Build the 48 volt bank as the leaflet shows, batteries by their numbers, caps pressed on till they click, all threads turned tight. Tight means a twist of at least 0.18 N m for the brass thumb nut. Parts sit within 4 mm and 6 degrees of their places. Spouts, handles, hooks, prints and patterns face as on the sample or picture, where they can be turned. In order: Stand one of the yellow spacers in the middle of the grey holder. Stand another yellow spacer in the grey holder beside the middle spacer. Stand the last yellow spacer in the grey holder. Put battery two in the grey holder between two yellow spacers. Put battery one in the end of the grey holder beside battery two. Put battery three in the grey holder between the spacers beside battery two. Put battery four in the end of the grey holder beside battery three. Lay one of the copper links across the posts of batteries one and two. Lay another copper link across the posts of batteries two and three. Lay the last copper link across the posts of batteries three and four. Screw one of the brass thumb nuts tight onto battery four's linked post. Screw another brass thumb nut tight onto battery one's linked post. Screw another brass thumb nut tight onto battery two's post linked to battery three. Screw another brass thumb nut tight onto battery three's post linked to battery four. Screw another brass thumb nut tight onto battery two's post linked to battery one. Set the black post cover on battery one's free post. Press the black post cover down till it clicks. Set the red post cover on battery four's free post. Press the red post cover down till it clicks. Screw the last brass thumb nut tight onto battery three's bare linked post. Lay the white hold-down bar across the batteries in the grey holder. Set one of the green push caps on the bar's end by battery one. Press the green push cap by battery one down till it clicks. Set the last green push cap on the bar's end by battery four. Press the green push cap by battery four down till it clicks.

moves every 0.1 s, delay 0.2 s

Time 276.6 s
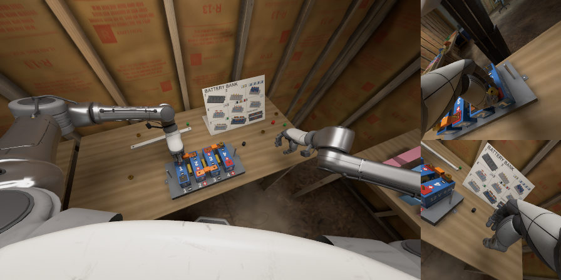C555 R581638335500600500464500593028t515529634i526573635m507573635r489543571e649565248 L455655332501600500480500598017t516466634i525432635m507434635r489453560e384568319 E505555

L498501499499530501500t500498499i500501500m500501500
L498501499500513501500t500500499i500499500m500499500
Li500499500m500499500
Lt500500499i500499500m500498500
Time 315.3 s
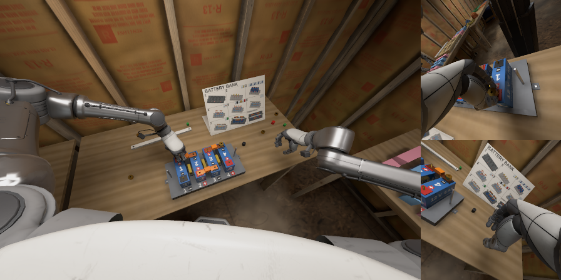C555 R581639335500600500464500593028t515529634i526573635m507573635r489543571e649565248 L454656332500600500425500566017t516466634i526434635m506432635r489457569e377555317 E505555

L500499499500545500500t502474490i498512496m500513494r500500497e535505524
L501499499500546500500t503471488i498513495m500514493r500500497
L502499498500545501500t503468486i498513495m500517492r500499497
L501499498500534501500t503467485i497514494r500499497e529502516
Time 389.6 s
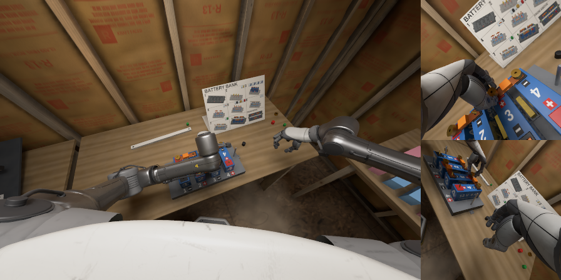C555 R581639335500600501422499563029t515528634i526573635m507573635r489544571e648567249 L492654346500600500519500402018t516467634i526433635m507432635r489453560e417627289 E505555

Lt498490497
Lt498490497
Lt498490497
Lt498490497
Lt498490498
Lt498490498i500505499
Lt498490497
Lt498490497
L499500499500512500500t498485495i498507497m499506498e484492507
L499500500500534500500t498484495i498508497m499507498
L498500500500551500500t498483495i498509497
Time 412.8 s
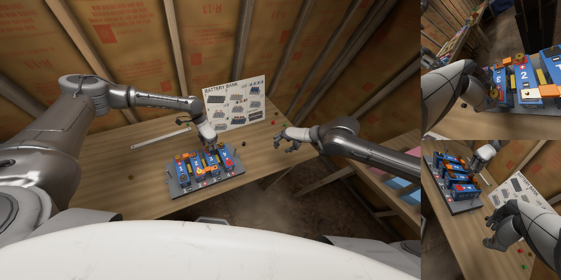C555 R582638335500600501422499563029t515528634i526573635m507573635r489544571e648566248 L492651346499600500421499562028t515472634i526428636m507427635r489456571e406562332 E505555

L500499497500458498500e467526477
L500499496500459498500e466554465
L499500497501454499500e473572456
L500500498502448499500e487582451
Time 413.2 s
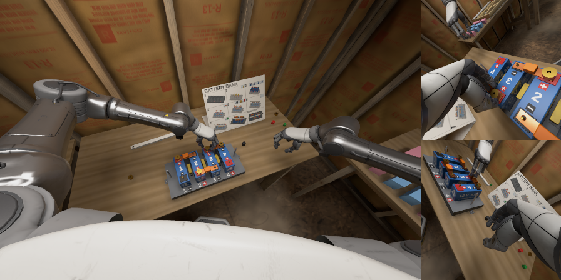C555 R581638335500600501422499563029t515528634i526573635m507573635r489544571e648566248 L492651346499600499400499502028t515472634i526428636m507427635r489456571e392563326 E505555

L500499499502445499500
L499499500502444499500
L500500500502444500500
L500500500502444501500
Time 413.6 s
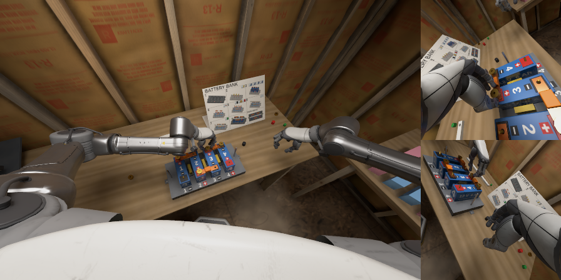C555 R582638335500600501422499563029t515528634i526573635m507573635r489544571e649567249 L492651345500600499424499435028t515472634i526428636m507427635r489456571e387593308 E505555

L500499499501445501500
L500501499501448501500e557537486
L500506498501460501500
L499510498501474502500t500499500i500503500m500502500
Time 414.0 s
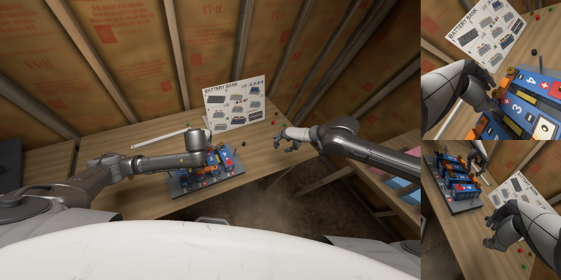C555 R582639335500600501422499563029t515528634i526573635m507573635r489544571e648567249 L492651346501600499493499400028t515472634i526428636m507427635r489456571e402616297 E505555

L499509498501487501500t501496500i500506500m500505500
hold
Li500504500m500505500
L499500499t501490498i499506498m500504498
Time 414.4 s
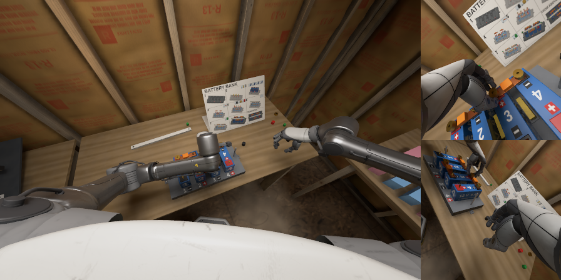C555 R581639335500600500422499563029t515528634i526573635m507573635r489544571e648567249 L492655346501600500526500403022t515470634i526432636m507431635r489456571e416624293 E505555

L499500499t503469488i497516493m499513493r500500497
L499500499500505501500t506453474i495525488m498521488
L499499500500523500500t507450470i495527487m498522488r500500497e473486510
L498499500500541500500t505457478i498526489m502517492r500500497
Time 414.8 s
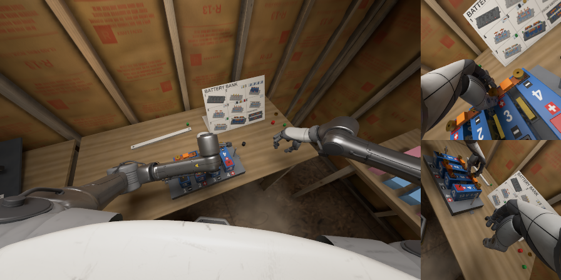C555 R581639335500600501422499563029t515528634i526573635m507573635r489544571e648567249 L492655346500600500525500403016t516466633i526434635m506435633r489456570e416624293 E505555

L497499500500551500500t504461480m504512494r500500497e445462518
L500499499499553499500t505457477i497527489m498518491r500500497
L500499498499553499500t504458478i496524490m497517491r500499497
L500499498499553499500t503464482i499523491m500513493r500499497e465445527
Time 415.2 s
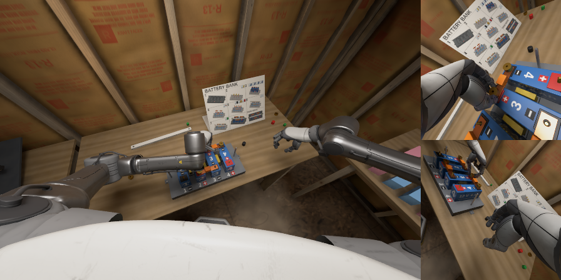C555 R582638335500600501422500563029t515528634i526573635m507573635r489544571e649567249 L492655346499600500459500409014t516465633i523432635m506437633r489456566e397610300 E505555

L499499498499553499500t502467484i503525490m501511494r500499497
L500500498499552499500t501468485i501522492m502510495r500499497
L501500497499548499500t500473489i500518494m501509496
L500499496499544499500t500470488i499520493r500499498
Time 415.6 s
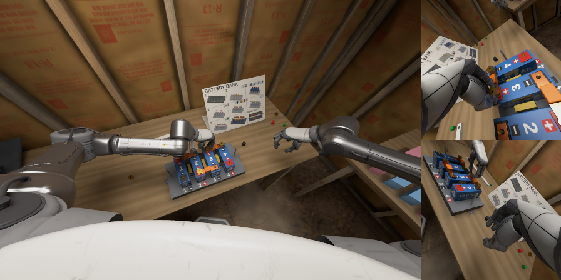C555 R582638335500600500422500563029t515528634i526573635m507573635r489544571e649567249 L492655346499600501411500454014t516465633i523432635m505437633r489455562e387593308 E505555

L499500496499541500500t500471488r500499499
L499500497499539501500t499473489i498519493m500507496e536452533
L499500497499538502500t498476491i498519493m500506497e531490518
L500500495499544502500t498478492i498519493m500505497
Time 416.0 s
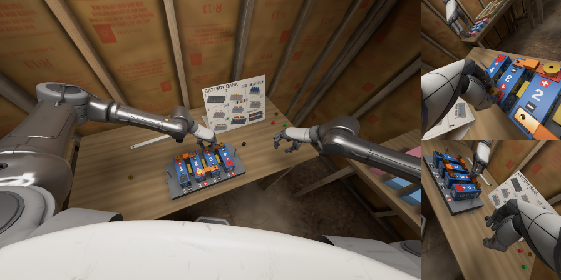C555 R582638335500600500422500563029t515528634i526573635m507573635r489544571e648566248 L492655346501600501401501514014t516465633i525431636m506438634r489454560e392564325 E505555

L499500495499550502500t498478492
L499500496499553502500t497479492i498518493m501504497
L498500496499554502500t498476491m501506497e552508515
L498500497499554502500t499470487i497520492m500509495
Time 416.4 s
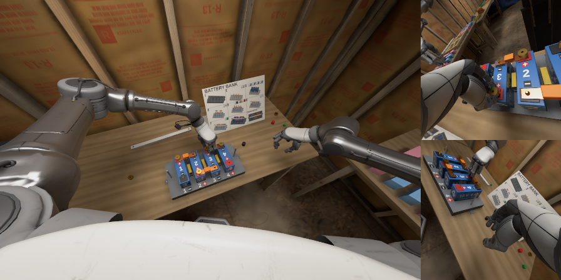C555 R581639335500600500422500563029t515528634i526573635m507573635r489544571e648567248 L492655346502600501429501570015t516466633i525432636m506437634r489454560e404564331 E505555

L497500497500553502500t500464483i496523491m499512494
L496499498501553502500t500463482e548501507
L496499499501552501500t500466485i497522492m499512495e545497506
L496499499500538501500t499485495i499509497m500505498
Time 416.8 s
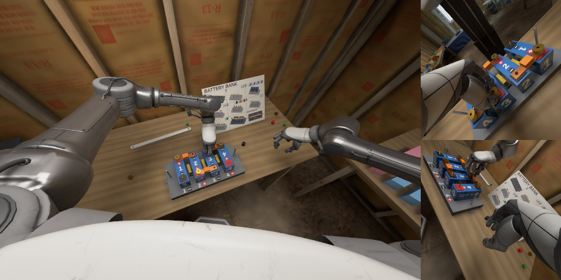C555 R581638335500600501422499563029t515528634i526573635m507573635r489544571e647567248 L492655345501600500507500600014t516465633i525433636m506437633r489454560e427566336 E505555

L496499500500519502500t500501500i500500499m501500500
L495500501501506502500i499499500m501497501
Lt500501500i499499500m501497500
Lt500501500m500497500
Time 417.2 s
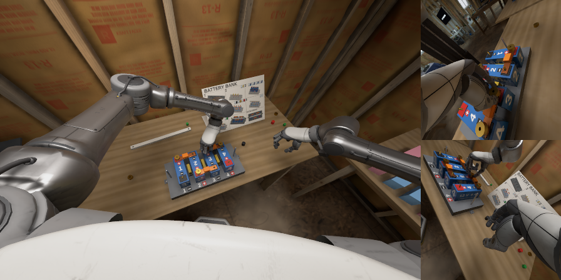C555 R581638335500600501422499563029t515528634i526573635m507573635r489544571e647567249 L492655345500600499542501591016t516467633i527431636m506438633r489454560e434565338 E505555

Lt500501500i499498500m500497500
Lt500502499i500497499m501496500
Lm501496500
Li500498500
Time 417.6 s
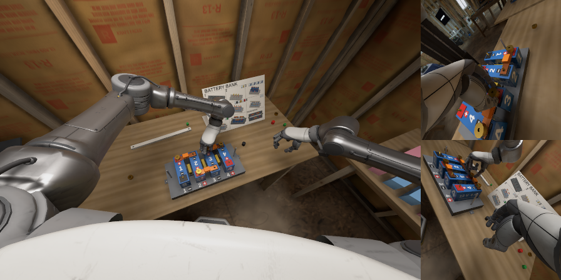C555 R581638335500600501422499563029t515528634i526573635m507573635r489544571e648567249 L492655345500600499542501591022t515470633i526430636m506433633r489454560e435565337 E505555

L499496499500496500500
L499490499500489500500t500499501m500499501r500501502
L499488499501476500500t500500501m500498501r500501506
L499492499501461499500m500498501r500501507e471498498
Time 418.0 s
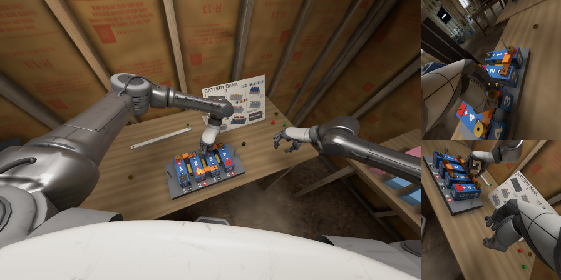C555 R581638335500600501422499563029t515528634i526573635m507573635r489544571e648566248 L491653345499600499535501593026t515471633i526427636m507430633r489454560e434565337 E505555

L498497498500450499500t500501501m500498501r500501506e461500495
L498499499500446499500r500501505
L499499499500445499500r500501504e453500489
L499499499500445499500r500501503
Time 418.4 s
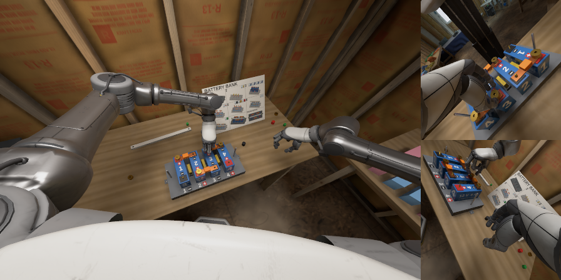C555 R581638335500600501422499563029t515528634i526573635m507573635r489544571e648567248 L492651345499600500482500598027t515471634i526427636m507428635r489455568e423564337 E505555

L499499499500446499500e457493487
L498500499500449499500
L498500499501452499500
L499499498501456498500e470502485
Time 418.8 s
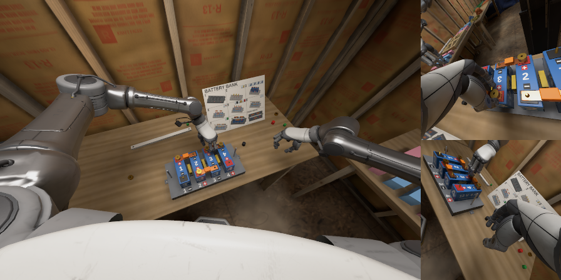C555 R582639335500600501422499563029t515528634i526573635m507573635r489544571e648567248 L492652346498600500418499557028t515471634i526427636m507428635r489457571e405562332 E505555

L501498496501460498500e467531475
L501499496500459498500e468560463
L500500498501453499500
L499500499502447499500e490583451
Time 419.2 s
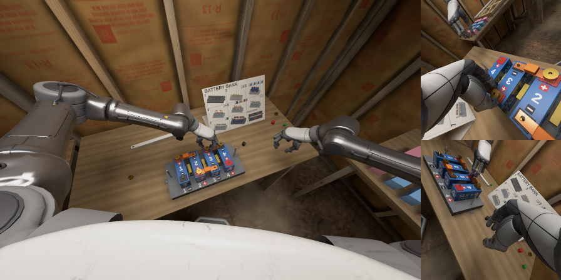C555 R582639335500600501422499563029t515528634i526573635m507573635r489544571e648567248 L492652345499600499400498492028t515471634i526427636m507428635r489457571e388570321 E505555

L500499499502444499500
L499499500502444499500
L500499500502445500500
L500500500502444501500
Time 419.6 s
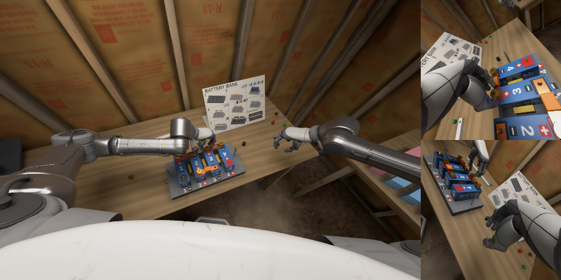C555 R582638335500600501422499563029t515528634i526573635m507573635r489544571e649566249 L492651346500600499434499425028t515471634i526427636m507428635r489457571e389601304 E505555

L500499500502444501500e556545483
L500501499502450501500
L500507498501463501500
L500510498501477501500t501497500i500503500m500502500
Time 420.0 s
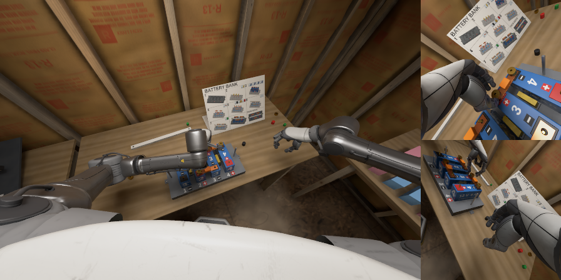C555 R582639335500600501422499563029t515528634i526573635m507573635r489544571e648567249 L492652346501600500497500400028t515471634i526427636m507428635r489457571e404616297 E505555

L499508498501489501500t501495500i500505500m500504500
Lt501495500i500506500m500504500
Lt500500499i500505500m500505500
Lt501493498i499503499m500502499
